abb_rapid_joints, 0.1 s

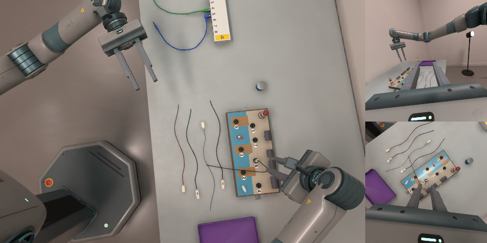R joints 64 65 -44 74 -93 106 -80, 596 -577 167, 2 25 -97, 100 -6 0, 30. L joints 50 5 -32 77 -66 88 -65, 569 -126 242, -47 -88 -9, -88 47 -5, 45. Torso joints 726. Camera 449 -342 1010, 11 8 -99, 58 -82 0
T_ROB_R: MoveAbsJ [64.3,64.8,-43.7,73.8,-92.6,106.2,-80.4], vmax, fine, tool0;
T_ROB_R: g_MoveTo 29.8;
T_ROB_L: MoveAbsJ [50.2,5.1,-31.6,76.8,-66.5,87.8,-65.0], vmax, fine, tool0;
T_ROB_L: g_MoveTo 44.8;
Set_torso [725.6];

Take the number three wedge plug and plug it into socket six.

Stop;
